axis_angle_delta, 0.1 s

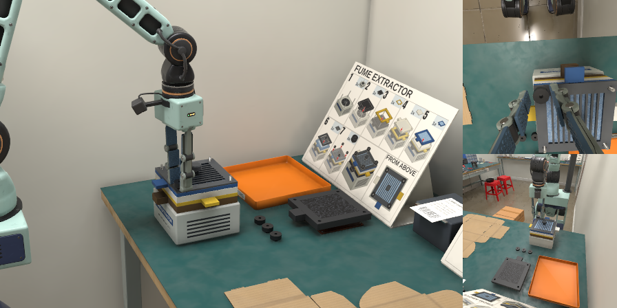R 426 -6 157, 0 0 -100, -21 98 0, 35. Base. Camera -48 -1366 806, 37 85 -38, 92 -39 1

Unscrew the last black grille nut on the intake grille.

position: 0.0 0.0 0.0; rotation: 0.01 0.02 -1.00 27.4
base: 0.0 0.0 0.0
